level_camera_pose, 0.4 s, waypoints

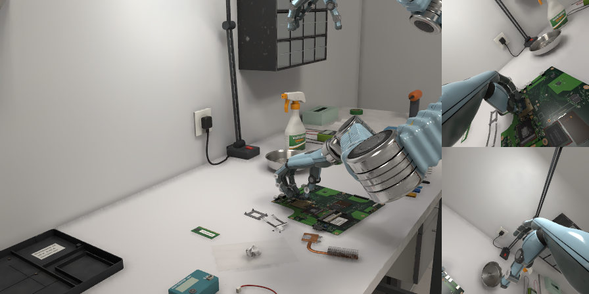R 247 32 1238, 0 100 0, -79 0 61, 108, tips 16 23 126, 25 155 127, 7 155 127, -11 156 122, -28 156 103. L 193 452 1097, 0 100 0, 70 0 -72, 19, tips 16 -73 126, 25 -107 127, 7 -109 127, -11 -105 123, -27 -108 106. Camera 491, -1 28 96, 100 4 0
R562508560500600500421500561108t500500500i500500500m500500500r500500500l500500500 L548613524500600500570500428019t500500500i500500500m500500500r500500500l500500500

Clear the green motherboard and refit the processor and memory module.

L548615524500600500570499428004t500497499i500502500m500502499l500499500
